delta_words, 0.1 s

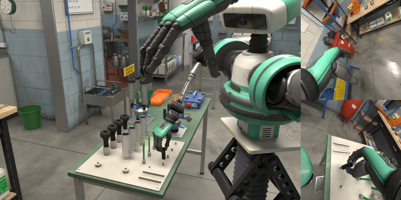R 59 686 1195, 1 100 0, -78 1 -63, 12, tips 15 33 124, 24 61 125, 6 59 126, -10 40 61, -21 40 55. L 52 111 453, 0 100 -1, 99 0 11, 96, tips 15 12 123, 21 -106 124, 4 -106 125, -13 -107 122, -28 -104 102. Base. Camera 780, 0 34 94, 100 1 0

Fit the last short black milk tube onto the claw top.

R right 10 up 40 away 31 cw 2 close 12t501511496i499497499m499493497r500501497l501501498 L right 0 B500500500
